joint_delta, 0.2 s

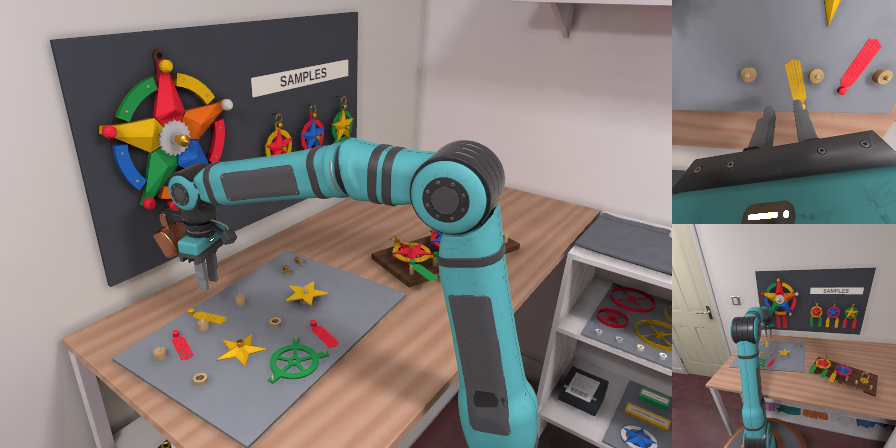R joints 6 9 96 0 75 -8, 737 -67 92, -1 0 -100, -3 100 0, 26. Camera 85 719 708, 36 -82 -44, -92 -39 -1

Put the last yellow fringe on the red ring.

R477528489501479513500
